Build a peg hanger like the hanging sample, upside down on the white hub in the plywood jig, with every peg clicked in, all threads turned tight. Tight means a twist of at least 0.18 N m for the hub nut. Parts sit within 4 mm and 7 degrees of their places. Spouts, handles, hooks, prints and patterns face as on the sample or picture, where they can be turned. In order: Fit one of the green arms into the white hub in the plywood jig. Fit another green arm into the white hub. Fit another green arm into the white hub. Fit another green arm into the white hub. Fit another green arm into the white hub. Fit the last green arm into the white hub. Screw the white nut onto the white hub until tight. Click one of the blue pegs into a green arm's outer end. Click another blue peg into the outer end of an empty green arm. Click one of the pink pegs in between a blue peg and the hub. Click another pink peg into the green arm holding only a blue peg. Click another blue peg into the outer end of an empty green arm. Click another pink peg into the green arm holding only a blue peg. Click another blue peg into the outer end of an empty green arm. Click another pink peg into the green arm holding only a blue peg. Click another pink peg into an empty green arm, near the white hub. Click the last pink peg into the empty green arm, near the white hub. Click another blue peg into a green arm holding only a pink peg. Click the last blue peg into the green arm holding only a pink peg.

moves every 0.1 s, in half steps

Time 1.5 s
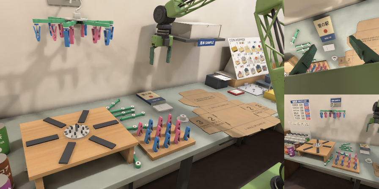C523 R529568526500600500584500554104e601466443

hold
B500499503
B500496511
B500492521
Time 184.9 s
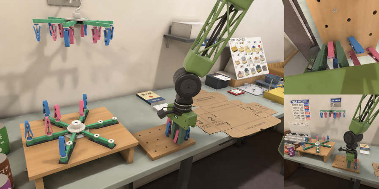C523 R540617410500600500447500585025e592450407

hold
hold
hold
hold
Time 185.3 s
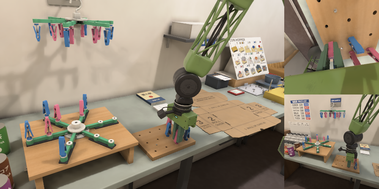C523 R540617410500600500447500585012e592450407

hold
hold
R500488500
R498472499
R487454495500496500500
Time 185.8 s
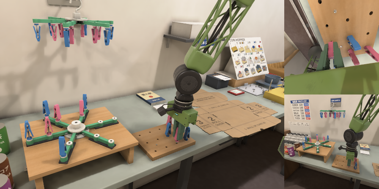C523 R540612410500600500447500585012e594448407

R470444488500490500500
R441442475500480500500
R414442462500472500500
R395448454500466500500
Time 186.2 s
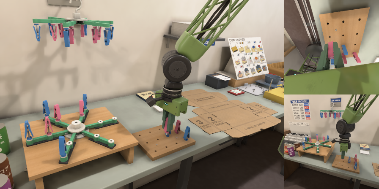C523 R525600403500600500434500575012e598446403

R390450452500462500500
R387452453500462500500
R386456451499462502500
R384462450499462502500
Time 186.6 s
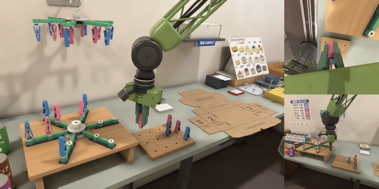C523 R501590393501600500415500553012e590451397

R385468448499460502500
R382474449499460502500
R382474449499462502500
R381476448500462500500
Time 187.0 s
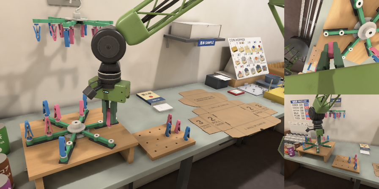C523 R479584384501600500404500529012e578461392

R382480449500462500500
R392488453499464502500
R409498459499468502500
R434514472499478502500
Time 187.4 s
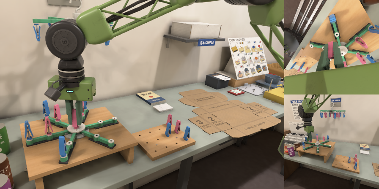C523 R454581373501600500400501501012e563476386

R459528484499488502500
R483530493499494502500
R494526498
R500516500
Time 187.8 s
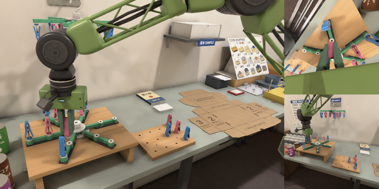C523 R451587371500600500400500497012e558482385

hold
hold
hold
hold
R500510504
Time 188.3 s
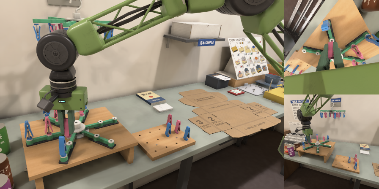C523 R451587371500600500400500497012e558482385

R500518506
R500522504
R500520500
R500522500
